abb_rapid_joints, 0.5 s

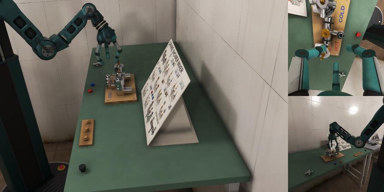R joints -74 22 103 -31 -96 -139, 256 406 1004, 1 0 -100, -93 -37 -1, 60, tips 0 -38 153, 33 19 153, -33 19 153. Torso joints 785. Base. Camera 1234 -488 1544, -56 66 -50, 78 63 -5
MoveAbsJ [-73.9,21.8,102.6,-30.8,-95.8,-139.3], vmax, fine, tool0;
g_MoveTo 60.4;
Set_thumb [0.0,-38.4,152.6];
Set_index [33.4,19.3,152.6];
Set_middle [-33.5,19.3,152.6];
Set_torso [785.2];
Set_base [0.0,0.0,0.0];

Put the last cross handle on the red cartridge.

MoveAbsJ [-89.3,22.4,91.8,-24.3,-81.8,-144.4], vmax, fine, tool0;
g_MoveTo 60.6;
Set_thumb [0.0,-38.5,152.6];
Set_index [33.3,19.5,152.6];
Set_middle [-33.4,19.6,152.5];
